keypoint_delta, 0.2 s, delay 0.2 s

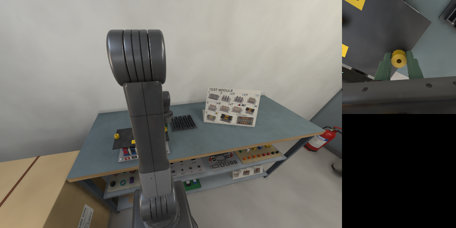R -40 529 522, 0 100 0, 68 0 74, 26. Base. Head -11 38. Camera 684, 0 62 79, 100 0 0

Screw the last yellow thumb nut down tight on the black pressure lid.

R500501500496499533505499464 B500500500
